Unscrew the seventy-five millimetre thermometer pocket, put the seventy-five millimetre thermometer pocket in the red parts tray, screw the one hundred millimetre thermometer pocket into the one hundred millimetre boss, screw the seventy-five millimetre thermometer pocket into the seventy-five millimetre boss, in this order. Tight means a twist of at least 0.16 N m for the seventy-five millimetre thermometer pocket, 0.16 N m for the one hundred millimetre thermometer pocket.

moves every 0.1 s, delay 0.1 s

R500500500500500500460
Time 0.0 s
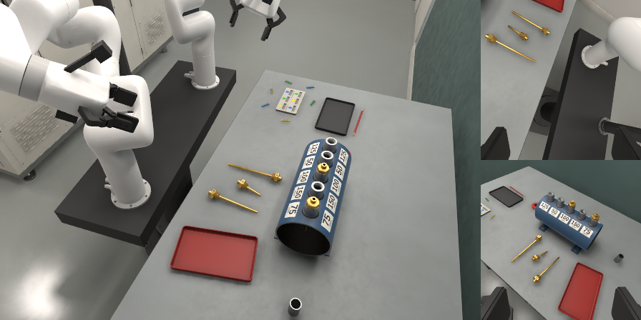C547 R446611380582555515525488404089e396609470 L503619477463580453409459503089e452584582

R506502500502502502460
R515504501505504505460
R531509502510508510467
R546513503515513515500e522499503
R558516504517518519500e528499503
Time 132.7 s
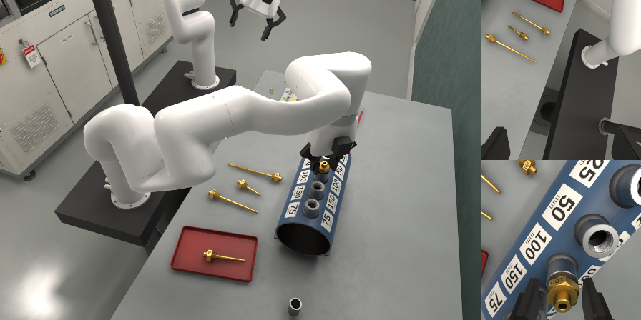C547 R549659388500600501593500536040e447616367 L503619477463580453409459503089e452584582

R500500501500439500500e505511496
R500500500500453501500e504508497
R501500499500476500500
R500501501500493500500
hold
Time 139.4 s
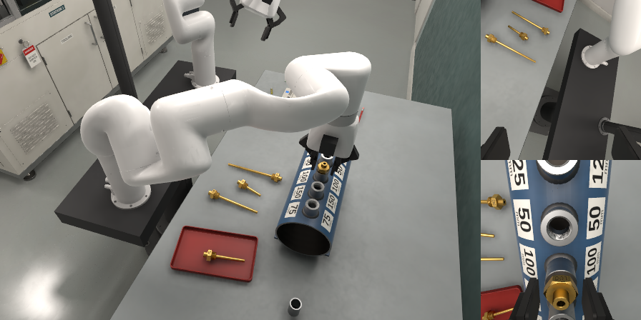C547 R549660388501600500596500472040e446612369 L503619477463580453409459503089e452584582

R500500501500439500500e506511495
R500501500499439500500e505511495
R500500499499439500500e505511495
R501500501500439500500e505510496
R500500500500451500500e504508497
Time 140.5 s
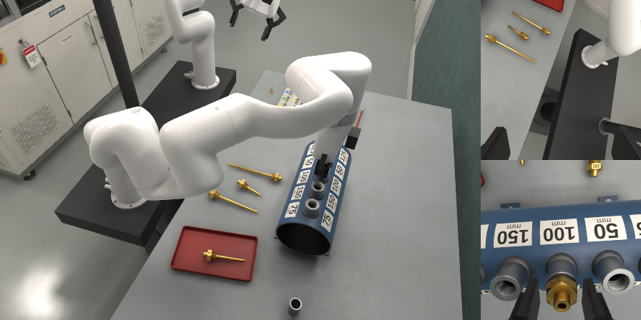C547 R549659388500600500543500590040e449620365 L503619477463580453409459503089e452584582

R500500500
hold
R499500499500504500500
R499500499500524500500
R499500499500547500500
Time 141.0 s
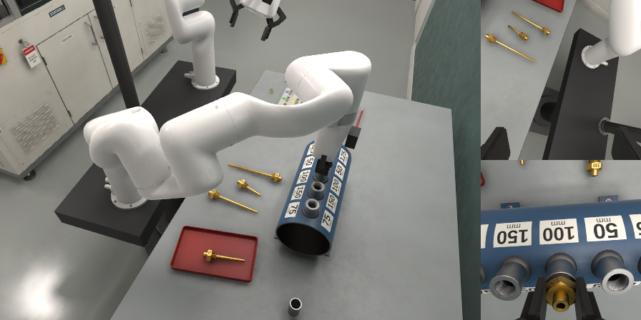C547 R549659389501600500544500590026e449620365 L503619477463580453409459503089e452584582

R499500499500559500500e497491504
R499500499500562500500e497492504
R499500499500562500500
R499500499500562500500
R499500499500562500500e495488507
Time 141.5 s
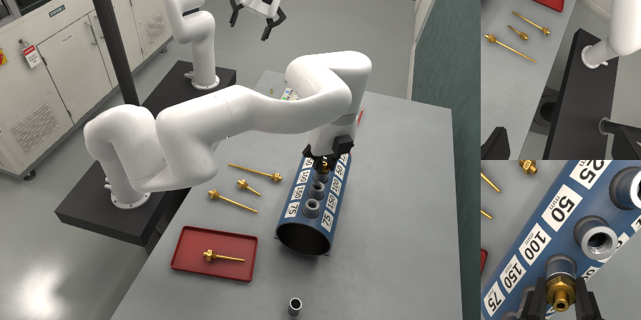C547 R549659389500600500599500516026e447615367 L503619477463580453409459503089e452584582

R499500499500562500500e495489507
R499500499500563500500e495489507
R499500499500562500500e495488508
R499500499500562500500e495488510
R499500499500563500500e495487510
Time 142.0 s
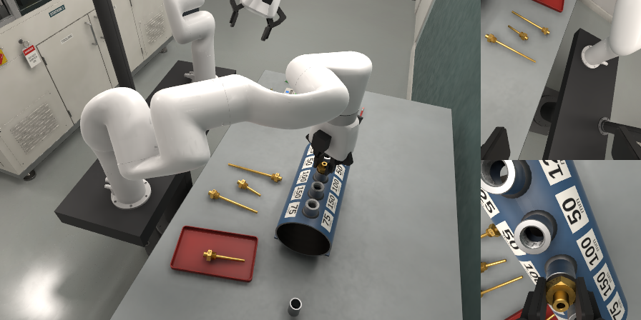C547 R549659389500600500560500420026e445610371 L503619477463580453409459503089e453584582

R499500499500562500500e496488511
R499500499500563500500e496488512
R499500499500563500500e496488513
R499500499500563500500e497489513
R499500499500562500500e497490513
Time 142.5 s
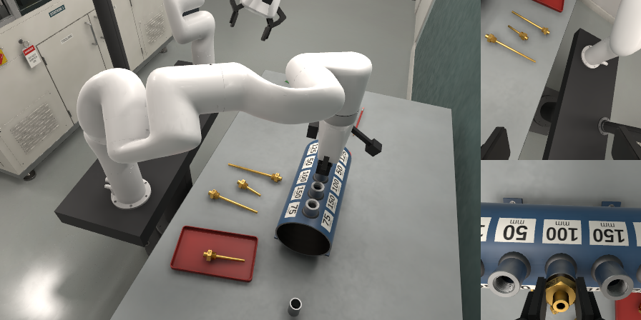C547 R549660389500600500456500410026e444604377 L503619477463580453409459503089e453584582

R499500499500562500500e498490514
R499500499500562500500e498491514
R499500499500563500500e499491514
R499500499500563500500e499492514
R499500499500562501500e500493513
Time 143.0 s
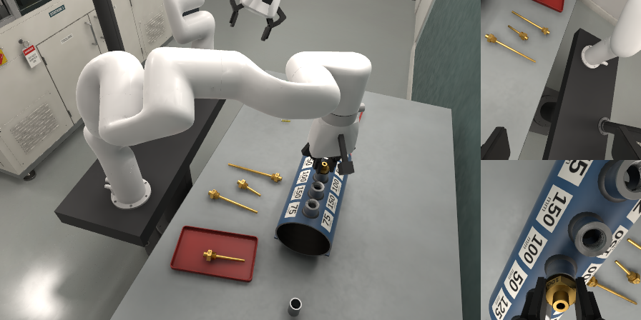C547 R549660389500600500400500497026e442599384 L503619477463580453409459503089e453584582

R499500499500561501500e500494513
R499500499500558500500e500495511
R499500499500538501500
hold
hold
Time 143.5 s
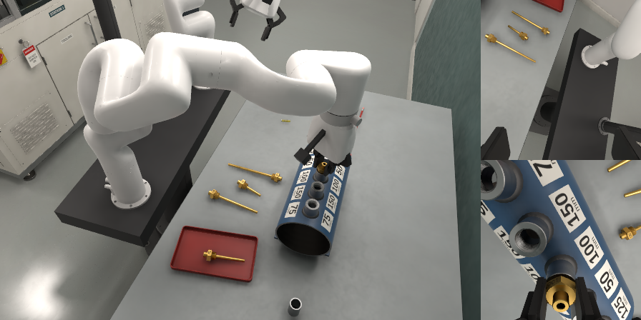C547 R549660389500600500441500581026e442596389 L503619477463580453409459503089e453584582

hold
R499500499500500500514
hold
hold
hold
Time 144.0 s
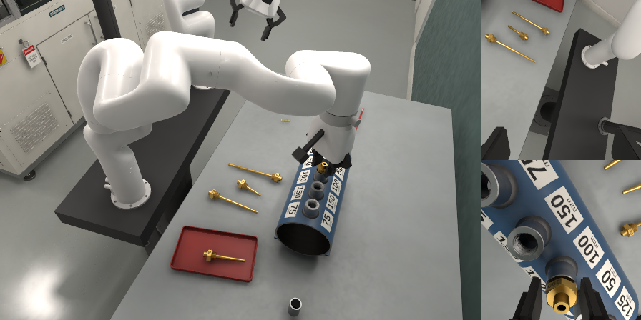C547 R549660388501600500443500582040e442596390 L503619477463580453409459503089e452584582

R501500501500487500500
R501500501500464500500
R500500500500446501500e501506489
R500500500500440500500e501507487
R500500500500439500500e501507487
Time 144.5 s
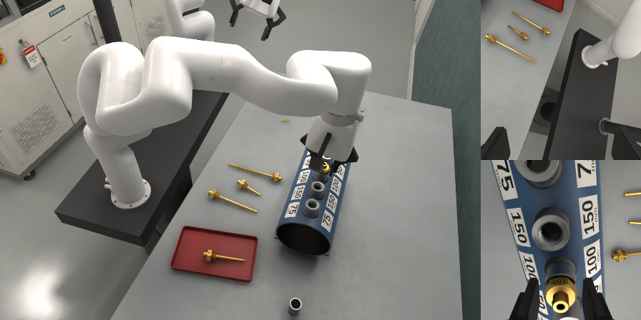C547 R549660388500600500409500541040e442597387 L503619477463580453409459503089e452584582

R500500500500438500500e501507487
R500500500500438500500e502508487
R500500500500439500500e502509486
R500500500500439500500e502510487
R500500500500439500500e503510487
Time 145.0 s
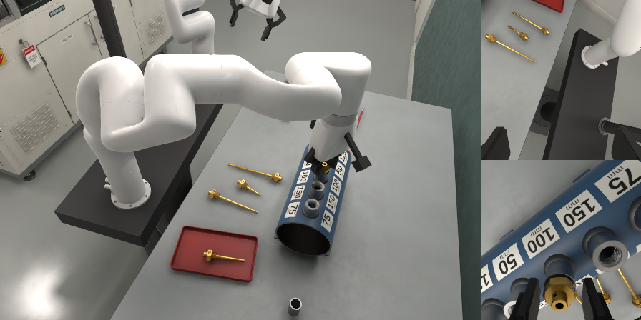C547 R549660388500600500421500438040e443601381 L503619477463580453409459503089e452584582

R500500500500438500500e503511487
R500500500500439500500e503511488
R500500500500438500500e504512488
R500500500499438500500e504512489
R500500500499438500500e504512490
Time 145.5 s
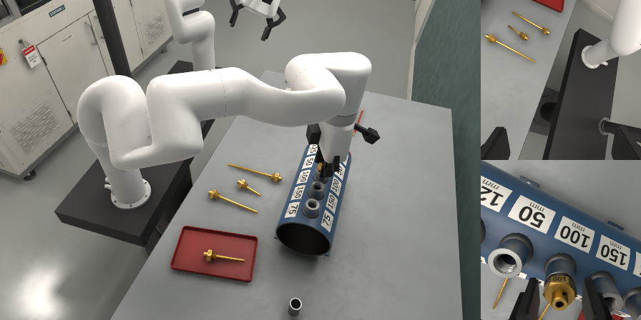C547 R549659388500600500519500402040e444606374 L503619477463580453409459503089e452584582

R500500501500438500500e505512491
R500500500500439501500e505512491
R500500500500439501500e505512492
R500500501500439500500e505512493
R500500500500439500500e504511493
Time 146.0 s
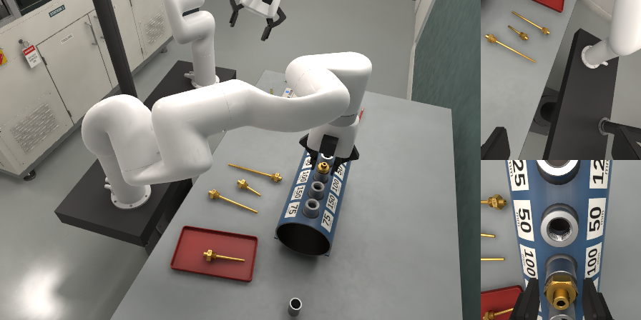C547 R549659388500600500596500472040e446613369 L503619477463580453409459503089e452584582

R500501499500439500500e504511494
R500500500500439500500e505511495
R500499501499438500500e505511495
R500500500499438500500e505511496
R500500500500451500500
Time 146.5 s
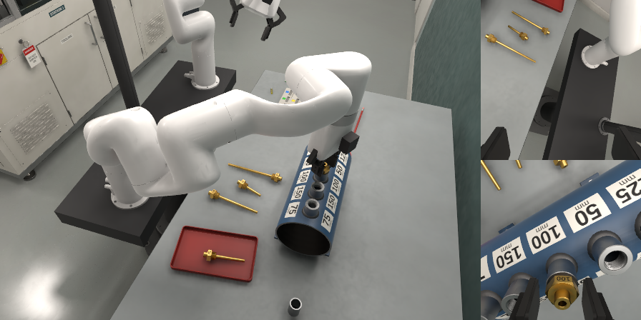C547 R549659388500600500569500572040e448618366 L503619477463580453409459503089e452584582

R500500500500476500500
R500500500500493500500
hold
R500500500
R500500500500501500460
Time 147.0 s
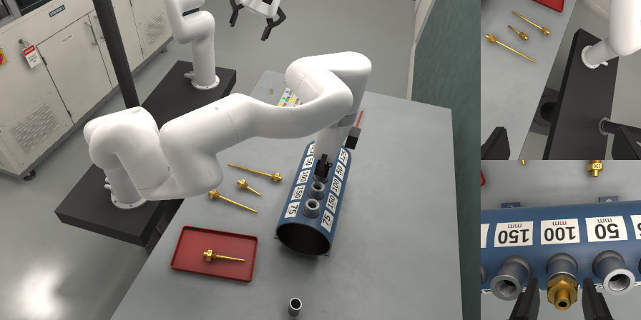C547 R549659388500600500542500591041e449620365 L503619477463580453409459503089e452584582

hold
hold
hold
R499500499499504501500
R499500499499524501500
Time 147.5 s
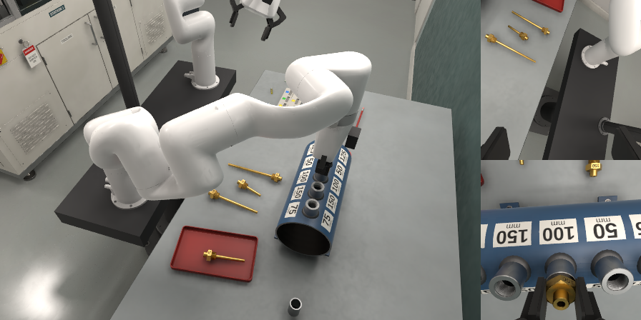C547 R549659389501600500543499590026e449620365 L503619477463580453409459503089e452584582

R499500499500546500500e497493503
R499500499500559500500e497491504
R499500499500562501500e496490505
R499500499500562500500e496489506
R499500499500561500500e496488507
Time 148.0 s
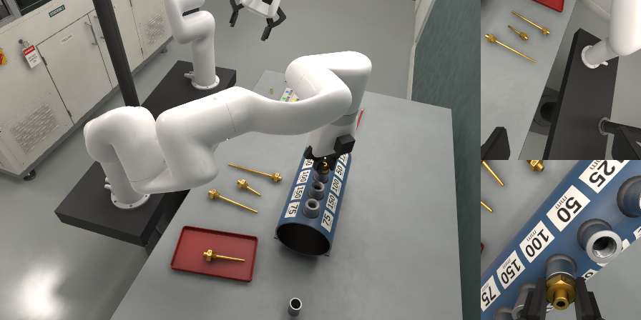C547 R549659389500600500596500527026e448617367 L503619477463580453409459503089e452584582

R499500499500562501500e496488508
R499500499500562500500e496488508
R499500499500562500500e496488509
R499500499500563500500e496488510
R499500499500563500500e496488510
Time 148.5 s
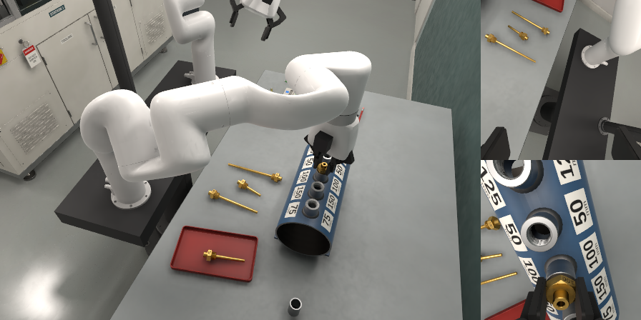C547 R549659389500600500568500427026e446611370 L503619477463580453409459503089e453584582

R499500499500562500500e497488511
R499500499500563500500e497488512
R499500499500562500500e497488512
R499500499500562500500e497489513
R499500499500562500500e497489513
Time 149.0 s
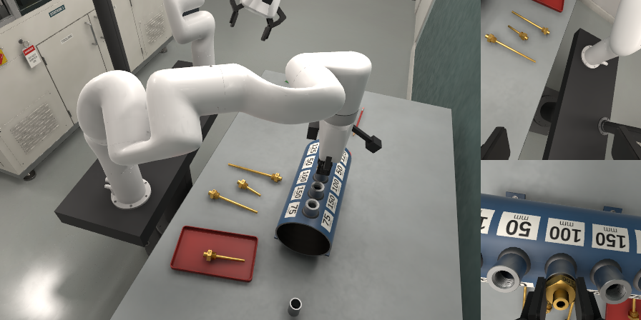C547 R549660389500600500467500406026e444605376 L503619477463580453409459503089e453584582

R499500499500563500500e497489514
R499500499500562500500e498490514
R499500499500563500500e498491514
R499500499500562500500e498491513
R499500499500563500500e499492514
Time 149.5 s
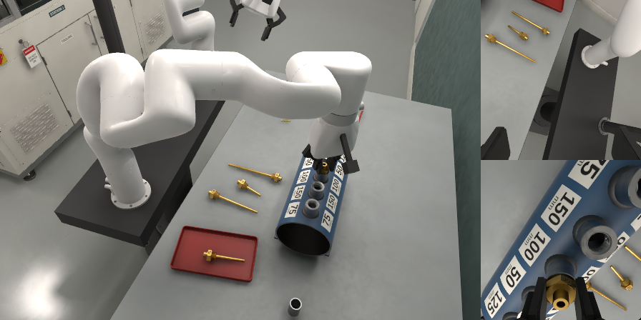C547 R549660389500600500401500486026e443600382 L503619477463580453409459503089e453584582

R499500499500563500500e499493513
R499500499500562500500e499494513
R499500499500558500500e500495512
R499500499500537500500
R499500499500515500500
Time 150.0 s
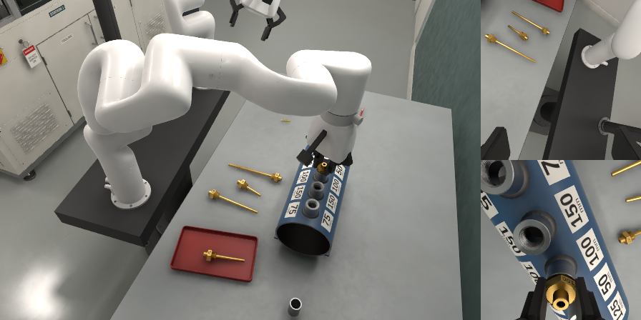C547 R549660389500600500438500578026e442596389 L503619477463580453409459503089e453584582

hold
R499500499500501500500
hold
hold
R499500499500500500514
hold
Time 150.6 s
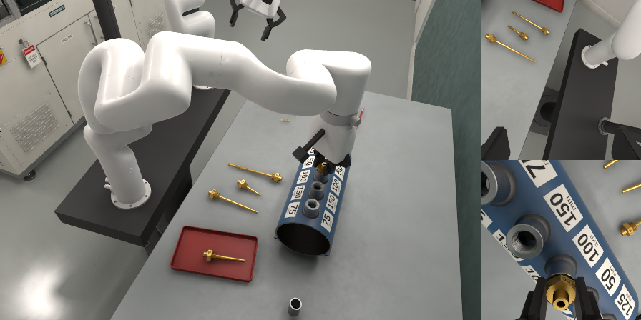C547 R549660389500600500443500582027e442596390 L503619477463580453409459503089e452584582

hold
hold
R500500500500488500500
R500500500500468500500
R500500500500452500500e501505490
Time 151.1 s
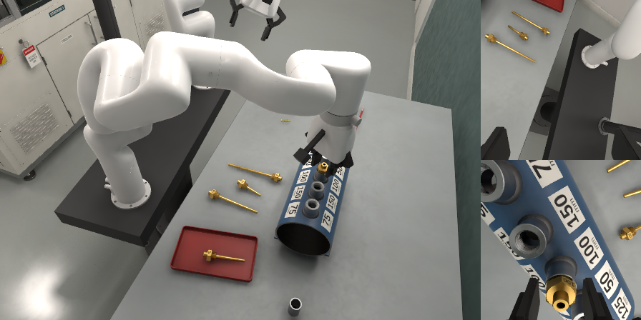C547 R549660388500600500434500575041e442596389 L503619477463580453409459503089e452584582

R501500500500446500500e502507488
R501500500500445500500e502507488
R500500500500445500500e502507488
R499500500500444500500e501507488
R500500500500445500500e502508488
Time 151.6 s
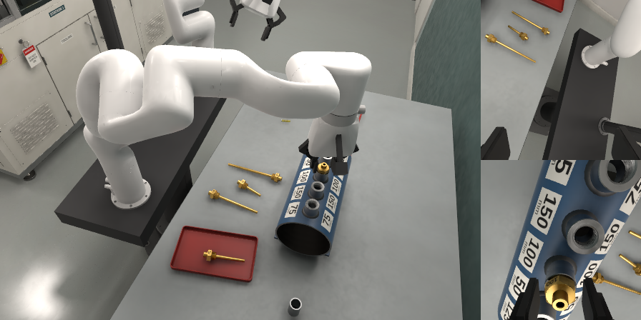C547 R549660388500600500401500489041e442599384 L503619477463580453409459503089e452584582

R500500501500445500500e502508488
R500500500500446500500e502509489
R500500499500445500500e503509489
R500500500500444500500e503510489
R500500500500444500500e503510489
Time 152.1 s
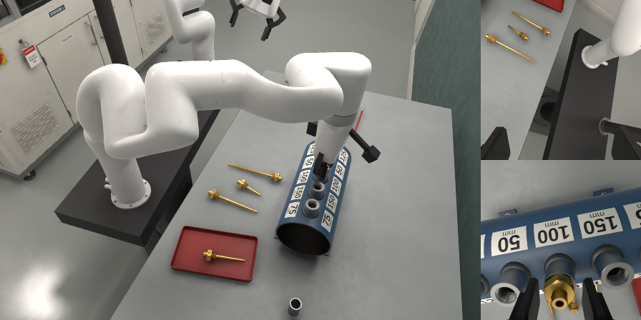C547 R549660388500600500454500411041e443603378 L503619477463580453409459503089e452584582

R500500500500445500500e504511489
R500500501499445500500e504511490
R500500499499445500500e504511490
R500500500500456500500
R500500500500477501500
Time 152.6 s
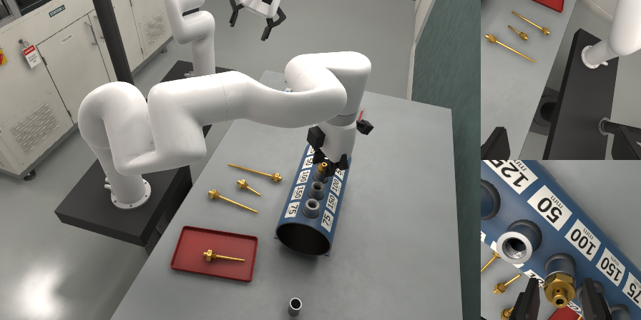C547 R549659388500600500547500412041e445608372 L503619477463580453409459503089e452584582

hold
hold
hold
hold
hold
R500500500500500500460
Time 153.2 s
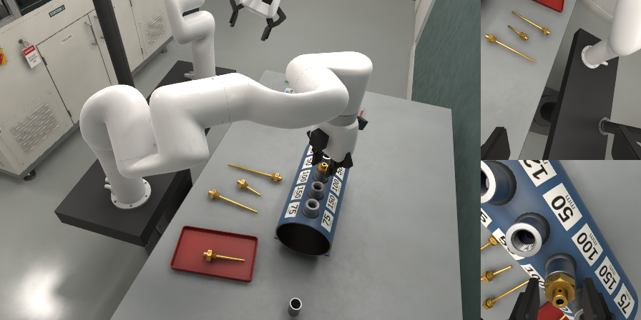C547 R549659388500600500557500418041e445609372 L503619477463580453409459503089e452584582

hold
hold
hold
hold
hold
R500501500500512499500
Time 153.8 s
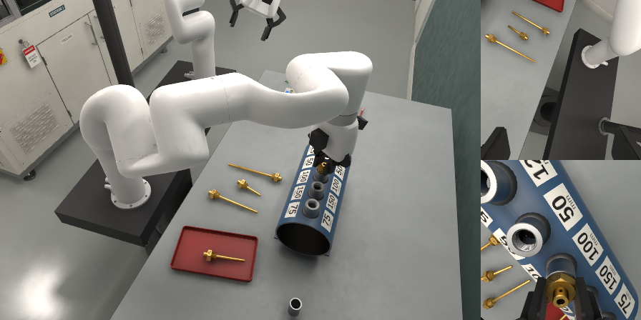C547 R549659388500600500557500418026e445609372 L503619477463580453409459503089e452584582

R500501500500533499500
R500501500500550500500e497491508
R500501500500556500500e498491509
R500501500500556500500e498490510
R500501499500557500500e498490512
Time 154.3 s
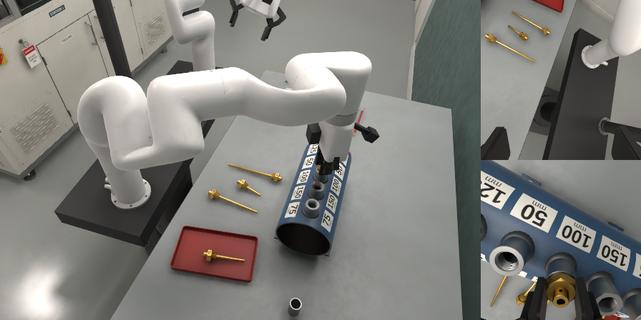C547 R549659389500600500501500400026e444606374 L503619477463580453409459503089e453584582

R500501499500557500500e498490512
R500501499500557500500e498491512
R500501499500557500500e499491512
R500501499500557500500e499492512
R500501499500556500500e499492512
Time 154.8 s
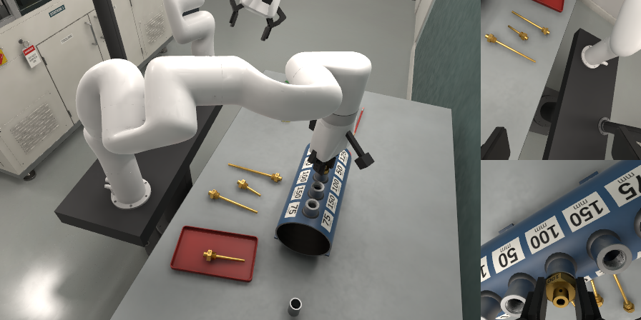C547 R549659389500600500416500446026e443601380 L503619477463580453409459503089e453584582

R500501499500556500500e500493513
R500501498499551501500e500494511
R499501498499541501500e500496509
R499501498500531501500e500497506
R499501498500525501500e500498505
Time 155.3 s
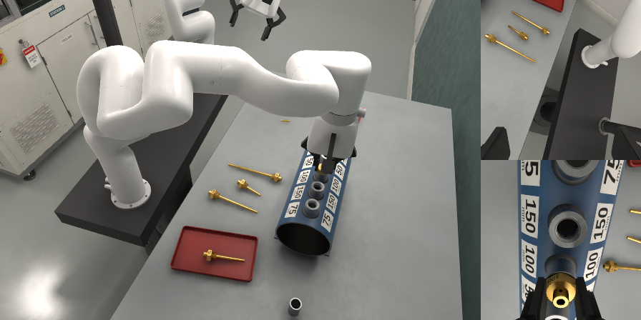C547 R549660389501600500405500532026e442598386 L503619477463580453409459503089e452584582

R499500499500517501500e500499503
R499500499500510500500
hold
hold
hold
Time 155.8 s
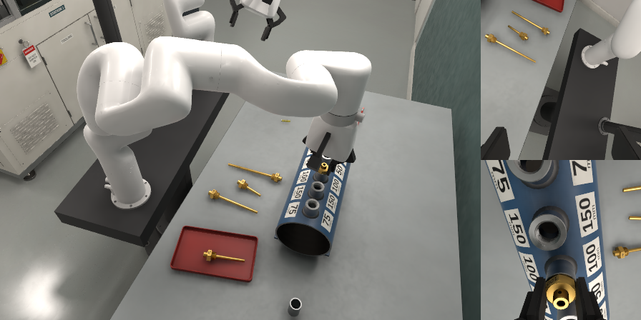C547 R549660389501600501416500554028e442597387 L503619477463580453409459503089e452584582

R500500500499502501520
hold
R500500501500501500500
R500500501
R500494500
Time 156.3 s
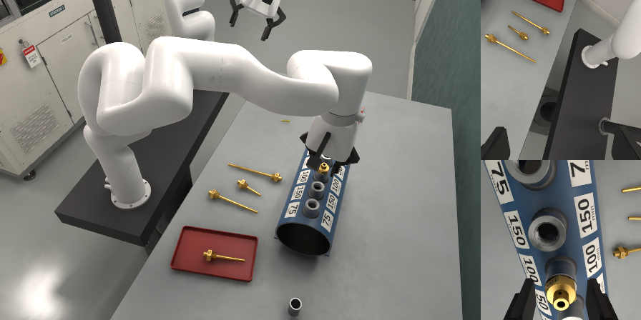C547 R549660388500600500417500555048e443597387 L503619477463580453409459503089e452584582

R500483500
R495472498500496499500
R485468494499488498500
R473477488498480496500
R464496485498474495500e452475521
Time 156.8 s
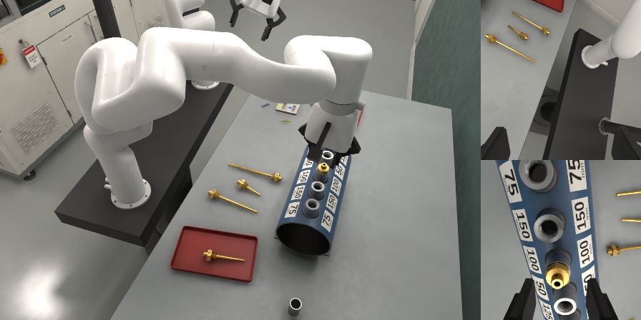C547 R547650387502600500413502549048e439594390 L503619477463580453409459503089e452584582

R459512484498470494500
R461519484498472496500
R467520487497476497500e491491593
R472519488497479497500e497501574
R471510483497481495500e488503546
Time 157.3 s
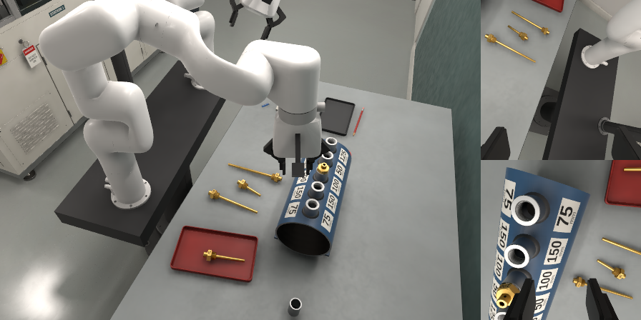C547 R529654381510600498401510504048e422584417 L503619477463580453409459503089e452584582

R463513480495475494500e478503532
R454519480493465494500e473505533
R444523476491460493500
R443524474489460493500
R443525476488459494500
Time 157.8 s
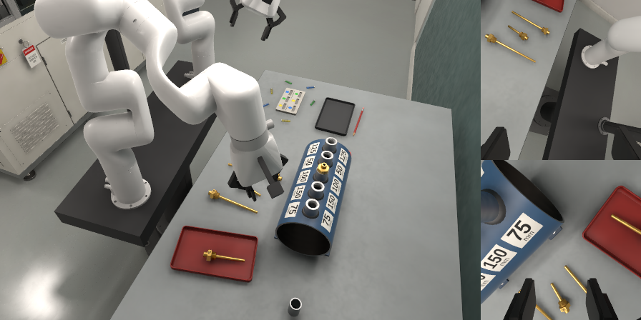C547 R508663370522598496413517454048e412587438 L503619477463580453409459503089e452584582

R442525475486459494500
R444528475486461494500
R449529478486464495500
R460535483488472497500
R473541489492482498500
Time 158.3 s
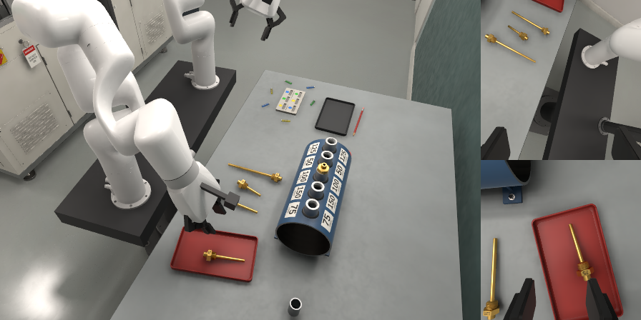C547 R480676358536593493465507407048e397589443 L503619477463580453409459503089e452584582

R487539495496491499500
R495532498e510492480
R500519500
hold
R500501499499500500500
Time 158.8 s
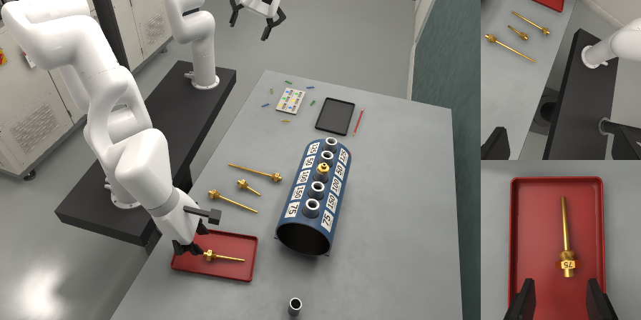C547 R472693355539592493482501402048e398586434 L503619477463580453409459503089e452584582

hold
hold
R503507498500498500500
R506514495500496500500
R508520493500496500500
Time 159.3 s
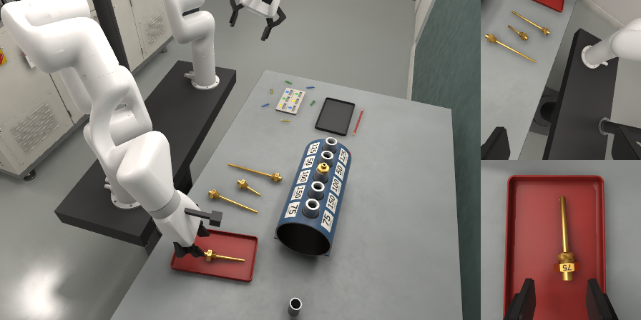C547 R473695354539592494484500401048e399586432 L503619477463580453409459503089e452584582

R509519493499496500500
R507517496
R506512498
R504507500
hold
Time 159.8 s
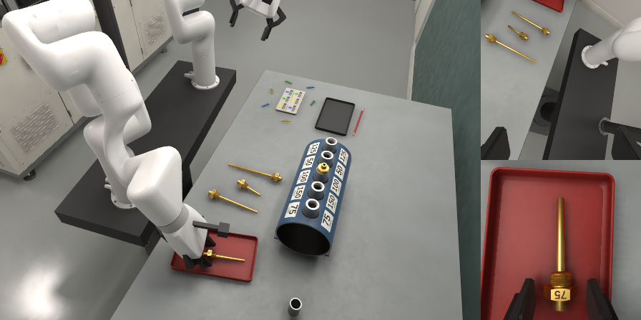C547 R477703352539592495488500401048e407583419 L503619477463580453409459503089e452584582

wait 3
R500500500500500500460
R500500500500500500460
R500500500500500500460
hold
hold
R500500500500500500460
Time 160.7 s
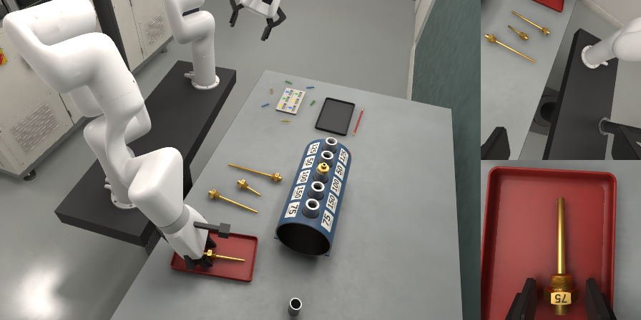C547 R477704352540592495488499401040e408583418 L503619477463580453409459503089e452584582

hold
hold
R500494500
R500484500
R500471500
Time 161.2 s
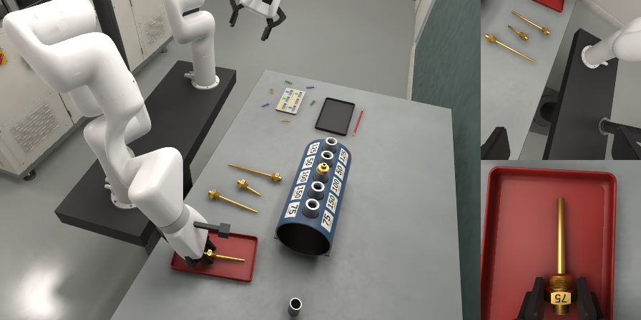C547 R477703352539592495488500401030e407583419 L503619477463580453409459503089e452584582

R500461500500499500500
R501454500499498499500
R503451499498497499500
R505450500497495500500
R507449500496492500500e490509524
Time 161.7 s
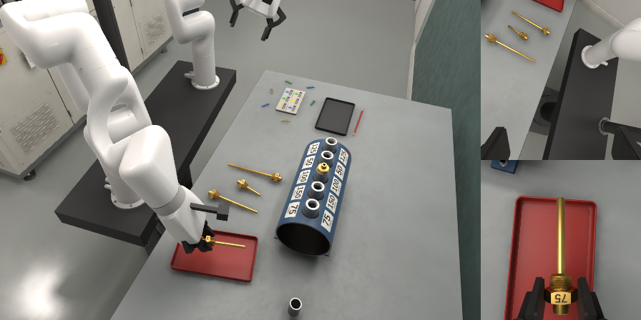C547 R477684352541591494490498401030e397586434 L503619477463580453409459503089e453584582

R509450501494490499500
R513449502491487499500
R517448502487483499500
R520450503484479499500
R525453504480474499500
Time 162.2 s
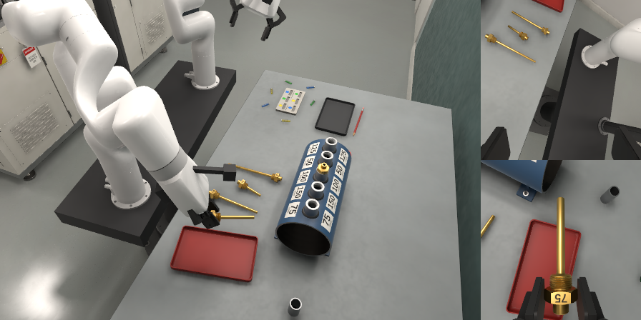C547 R482658353543590489510483402030e392590443 L503619477463580453409459503089e453584582

R530456505476469499500
R534464506472467501500e494500494
R535471506470467502500e497498493
R536477507468466503500e498497491
R535483506467468504500
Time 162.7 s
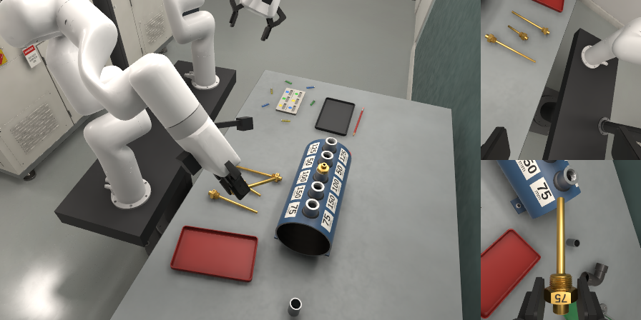C547 R498638355552582476556447436030e388591441 L503619477463580453409459503089e452584582

R535488506466469505500
R536493507465469506500
R535495506465471507500
R536497507464472509500
R537496508463473511500
